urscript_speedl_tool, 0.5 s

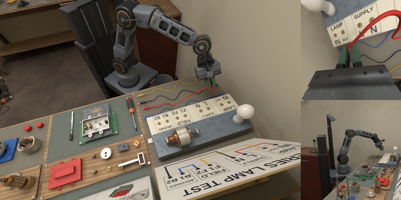R 240 509 428, 30 86 -42, -96 26 -14, 11. Base. Camera 643, -6 82 57, 100 8 0

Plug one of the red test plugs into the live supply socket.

speedl(in_tool([0.071, 0.051, 0.079, -0.24, 0.28, -0.43]), a=5)
rq_move(255)
set_base([0.000, 0.000, 0.000])
